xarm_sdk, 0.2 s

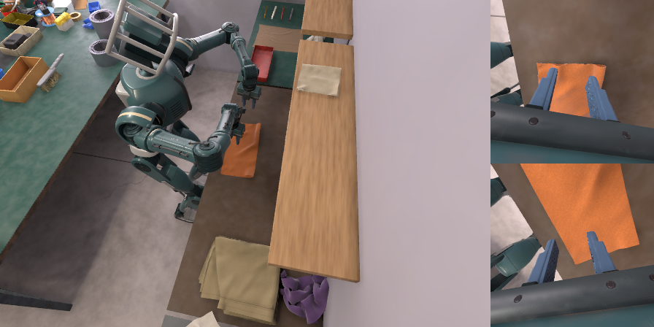R 348 -30 906, 0 3 -100, 98 -18 0, 40. L 385 208 905, -1 0 -100, 98 -19 -1, 40. Base. Camera 536 -771 1929, -9 52 -85, 99 17 0
right.set_servo_cartesian([348.5, -30.5, 905.6, -179.8, -1.6, 79.7])
right.set_gripper_position(312)
left.set_servo_cartesian([385.0, 208.2, 904.6, -179.5, 0.1, 79.3])
left.set_gripper_position(309)
base.move(0.0, 0.0, 0.0)

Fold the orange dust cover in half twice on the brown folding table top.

right.set_servo_cartesian([340.9, -12.3, 903.7, -180.1, -2.6, 71.7])
left.set_servo_cartesian([398.5, 209.6, 901.2, -179.7, 0.1, 70.7])
base.move(0.0, -0.2, 0.0)
